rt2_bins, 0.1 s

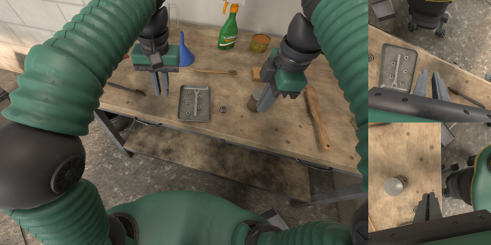R 398 -200 479, 0 0 -100, -100 5 0, 3. L 450 89 465, 0 0 -100, 2 100 0, 13. Base. Head 3 58. Camera 101 3 849, 53 3 -85, 5 -100 0

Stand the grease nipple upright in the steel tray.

0 134 145 126 128 129 124 254 121 144 133 128 128 128 226 128 128 128 128 128
